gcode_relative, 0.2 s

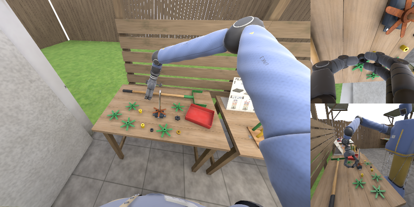R 836 83 105, -17 30 -94, -99 -3 17, 13, tips 0 -21 159, 15 15 161, -15 14 161. Base. Head 1 43. Camera 141 -1 688, 73 2 -69, 2 -100 0

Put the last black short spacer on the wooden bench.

G91 G1 X11.0 Y9.7 Z-40.1 A0.0 B0.2 C3.4 S0.0
